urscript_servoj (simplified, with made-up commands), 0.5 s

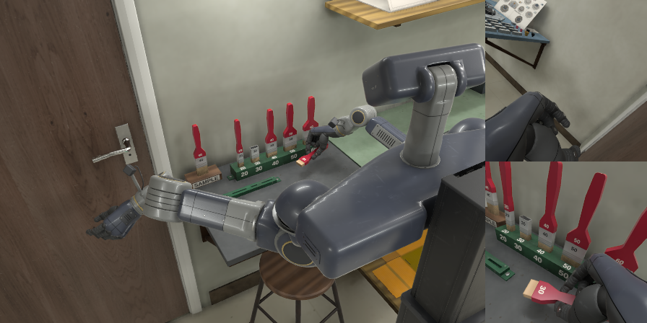R joints 40 49 -54 78 58 -63 10, 615 -152 66, -1 42 -91, 98 20 8, 4, tips 16 32 124, 16 59 126, 6 44 68, -10 40 61, -21 40 55. L joints 43 93 -131 57 49 -82 -164, 576 606 120, 58 68 -44, 77 -63 4, 18, tips 15 -24 125, 16 -70 126, 6 -44 74, -10 -40 66, -21 -39 59. Torso joints 521. Base. Camera -401 527 959, 74 -30 -60, -42 -90 -7
right: servoj([0.6950, 0.8583, -0.9370, 1.3550, 1.0104, -1.1016, 0.1676])
right: rq_move(244)
right: set_thumb([0.016, 0.032, 0.124])
right: set_index([0.016, 0.059, 0.126])
right: set_middle([0.006, 0.044, 0.068])
right: set_ring([-0.010, 0.040, 0.061])
right: set_little([-0.021, 0.040, 0.055])
left: servoj([0.7528, 1.6168, -2.2807, 0.9889, 0.8581, -1.4383, -2.8556])
left: rq_move(208)
left: set_thumb([0.015, -0.024, 0.125])
left: set_index([0.016, -0.070, 0.126])
left: set_middle([0.006, -0.044, 0.074])
left: set_ring([-0.010, -0.040, 0.066])
left: set_little([-0.021, -0.039, 0.059])
set_torso([0.521])
set_base([0.000, 0.000, 0.0000])

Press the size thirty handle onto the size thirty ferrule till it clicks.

right: servoj([0.7062, 0.9055, -1.0018, 1.5963, 0.9206, -1.1297, 0.0767])
right: rq_move(255)
right: set_thumb([0.016, 0.037, 0.123])
right: set_index([0.017, 0.054, 0.124])
right: set_middle([0.006, 0.044, 0.069])
right: set_ring([-0.010, 0.041, 0.060])
right: set_little([-0.020, 0.040, 0.055])
left: rq_move(209)
left: set_thumb([0.016, -0.024, 0.125])
left: set_index([0.015, -0.069, 0.126])
left: set_ring([-0.010, -0.040, 0.065])
set_base([0.000, 0.000, -0.0002])
